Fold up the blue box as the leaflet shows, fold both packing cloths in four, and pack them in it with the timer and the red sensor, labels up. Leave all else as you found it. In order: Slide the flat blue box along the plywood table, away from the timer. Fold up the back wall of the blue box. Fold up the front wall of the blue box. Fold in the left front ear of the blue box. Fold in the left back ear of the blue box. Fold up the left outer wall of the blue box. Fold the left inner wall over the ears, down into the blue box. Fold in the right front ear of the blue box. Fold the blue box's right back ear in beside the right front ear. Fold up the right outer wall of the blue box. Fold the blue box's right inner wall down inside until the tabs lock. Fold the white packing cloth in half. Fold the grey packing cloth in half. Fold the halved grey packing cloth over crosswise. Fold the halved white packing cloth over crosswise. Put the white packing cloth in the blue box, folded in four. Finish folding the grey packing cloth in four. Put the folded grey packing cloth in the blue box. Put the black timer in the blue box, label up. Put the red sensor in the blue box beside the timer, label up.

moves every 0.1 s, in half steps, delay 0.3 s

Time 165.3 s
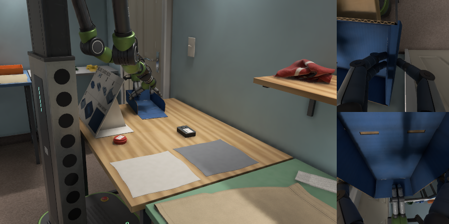C519 R464627673479588542409498459126t500399628i512602628m488596633e449545563 L447631709506598482467519593015t500514642i512482646m488482646e394546641

L499498502506500502500t500485494i500519493m500519492
L499498502506500502500
hold
hold
hold
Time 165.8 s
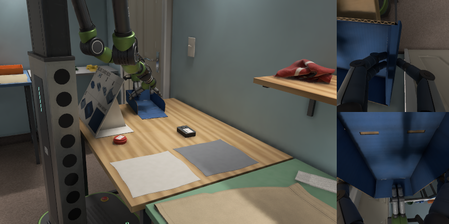C519 R464627673479588542409498459126t500399628i512602628m488596633e449545563 L447631709506599484467517593015t500514643i512482646m488482646e394546641

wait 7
Lt500488495i500517493m500518492
Lt500489497i500516494m500517493
Lt500486495i500518493m500519492
Lt500485494i500519492m500520491
hold
Rt500502502i500496503m500499500
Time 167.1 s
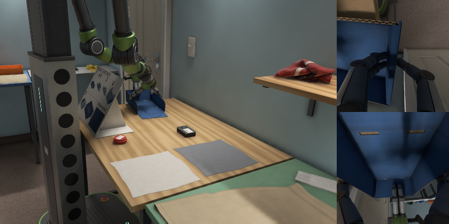C519 R464627673479588542409498459126t500399628i512602629m488596633e449545563 L447631709505599485467516593015t500514643i512482646m488482646e394546640

hold
hold
hold
Lt500484493i500517493m500518492
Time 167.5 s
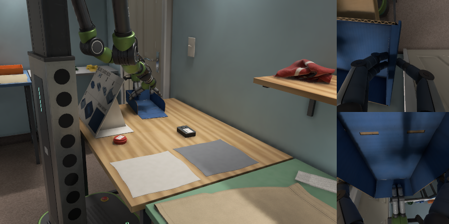C519 R464627673479588542409498459126t500399629i512602629m488596633e449545563 L447631709505599485467516593012t500514643i512484645m488484645e394546640

hold
hold
hold
hold
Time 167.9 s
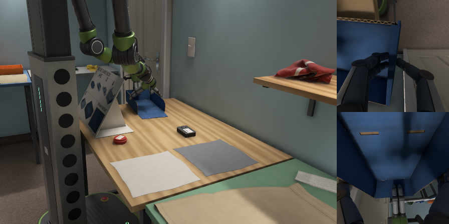C519 R464627673480588542409498459126t500399629i512602629m488596633e449545563 L447631709505599485467515593010t500513643i512486645m488486645e394546640

hold
hold
hold
hold
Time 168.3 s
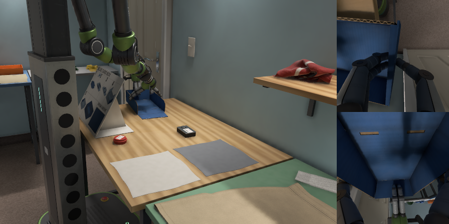C519 R464627673480588542409498459126t500399629i512602629m488596633e449545563 L447631709505599485467515593009t500513643i512487645m488487645e394546640

hold
hold
hold
L500498497
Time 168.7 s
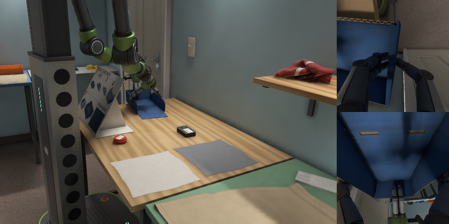C519 R464627673480588542409498459126t500399629i512602629m488596633e449545563 L447631709505599486467515593008t500512643i512487645m488487645e394546640

hold
Lt500485494i500512495m500513494
L500498497502500501500
L501498496509500505500
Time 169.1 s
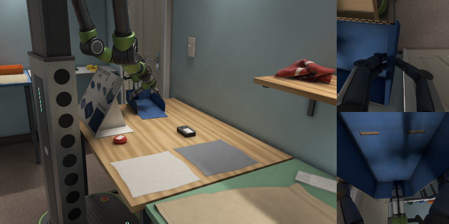C519 R464627673480588542409498459126t500399629i512602629m488596633e449545563 L447631709505599486467515593004t500511643i512490644m488490644e394546640

L499498494515500507500
L499498494520500507500
L499500494522500507500
L501500496522500507500t500484492i500513494m500514494
Ri500497502m500499501 L501500496521500506500
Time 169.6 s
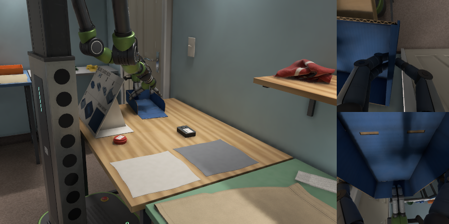C519 R464627673480588542409498459126t500399629i512602629m488596633e449545563 L447631709502600494467506594004t500511643i512490644m488490644e394547639

L500498497514500505500
L500498497
hold
hold
